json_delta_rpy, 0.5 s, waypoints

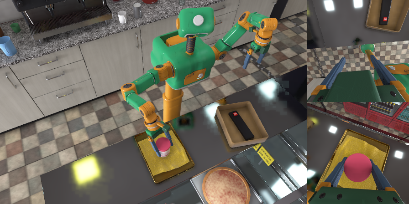R 434 -343 1201, 45 14 -88, 29 -96 0, 66. L 273 233 1347, 0 0 -100, 0 -100 0, 80. Camera 854 -570 2183, -56 24 -80, 43 90 -3

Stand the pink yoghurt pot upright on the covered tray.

{"right": {"position": {"x": 0.1, "y": -0.8, "z": -2.6}, "rotation": {"roll": 0.1, "pitch": 0.2, "yaw": 0.0}, "grip": 1.00}, "left": {"position": {"x": 0.2, "y": -0.1, "z": -0.1}}}
